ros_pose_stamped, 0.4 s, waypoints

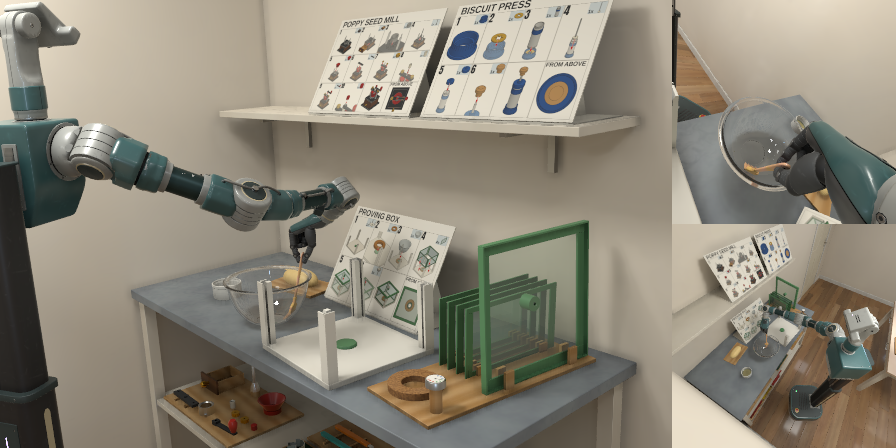R 533 -412 186, -2 12 -99, 7 99 11, 0, tips 15 38 124, 16 54 125, 7 45 63, -10 43 56, -22 41 51. Base. Camera -1130 -1194 710, 90 37 -23, 36 -93 -5
pose: {position: {x: 0.5329, y: -0.4120, z: 0.1859}, orientation: {x: -0.033, y: -0.998, z: -0.058, w: 0.012}}
gripper: {position: 0.0000}
thumb: {thumb_x: 0.0154, thumb_y: 0.0377, thumb_z: 0.1237}
index: {index_x: 0.0164, index_y: 0.0535, index_z: 0.1250}
middle: {middle_x: 0.0066, middle_y: 0.0449, middle_z: 0.0627}
ring: {ring_x: -0.0100, ring_y: 0.0432, ring_z: 0.0558}
little: {little_x: -0.0216, little_y: 0.0414, little_z: 0.0513}
base: {forward: 0.0000, left: 0.0000, turn_left: 0.000}

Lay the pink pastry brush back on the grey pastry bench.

pose: {position: {x: 0.5507, y: -0.3659, z: 0.2333}, orientation: {x: -0.038, y: -0.983, z: 0.177, w: 0.023}}
gripper: {position: 0.0004}
thumb: {thumb_x: 0.0169, thumb_y: 0.0494, thumb_z: 0.1195}
index: {index_x: 0.0178, index_y: 0.0436, index_z: 0.1213}
middle: {middle_x: 0.0065, middle_y: 0.0444, middle_z: 0.0631}
ring: {ring_x: -0.0103, ring_y: 0.0426, ring_z: 0.0560}
little: {little_x: -0.0209, little_y: 0.0405, little_z: 0.0520}
